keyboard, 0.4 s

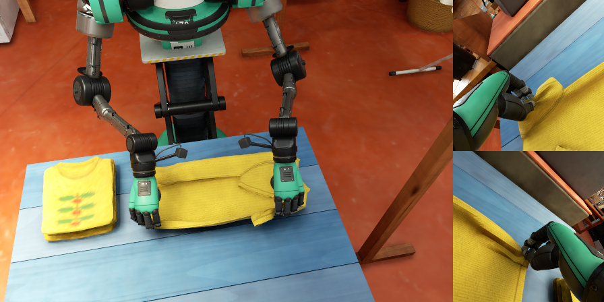R -188 944 490, 2 99 -15, 7 -16 -99, 0, tips 16 48 121, 22 56 126, 4 54 125, -12 49 122, -28 51 109. L 147 902 509, 2 99 -12, -9 13 99, 0, tips 16 -43 122, 21 -58 125, 4 -56 124, -12 -53 122, -27 -55 109. Base. Camera 988, 1 79 61, 100 -1 0

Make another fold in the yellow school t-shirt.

R> a3 r4 w12 k2 q2 L> a8 r13 w41 k4 q2
